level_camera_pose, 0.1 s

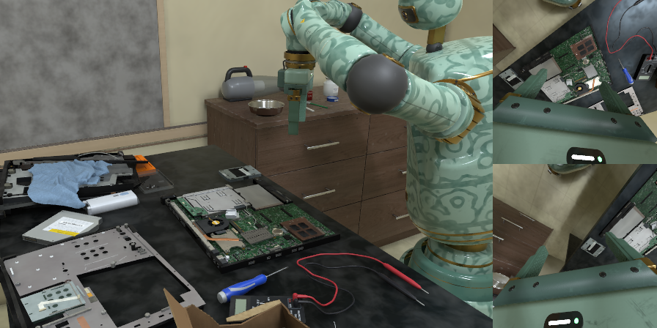R 174 267 1313, 0 100 0, -26 0 -96, 110. L 114 274 980, 0 100 0, -25 0 -97, 100. Camera 532, 0 36 93, 100 -1 0
R543567578500600500474500404110 L528568495500600500475500403100

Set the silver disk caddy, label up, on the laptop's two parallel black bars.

L524573504497600498480498402100
